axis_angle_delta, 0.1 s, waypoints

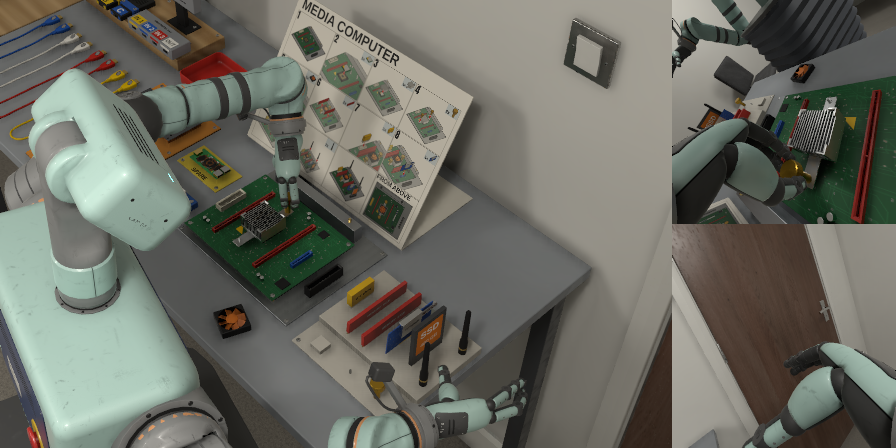R 440 -176 257, 72 60 -35, 67 -74 11, 81, tips 13 -10 103, 18 89 104, 3 90 105. L 456 414 62, 1 -1 -100, 32 95 0, 16, tips 15 -25 104, 18 -54 105, 3 -53 105. Base. Camera -85 -733 1306, 34 61 -72, 88 -48 1

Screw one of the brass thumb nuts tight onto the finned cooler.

right position: -0.1 0.0 0.0; rotation: 0.48 -0.79 0.39 0.1
left position: 0.0 -0.1 -0.1; rotation: 0.06 0.01 -1.00 5.2; gripper: 0.1; thumb: -0.2 -1.0 -0.3; index: -0.1 0.7 -0.2; middle: 0.1 0.3 -0.1
base: 0.0 0.0 0.0
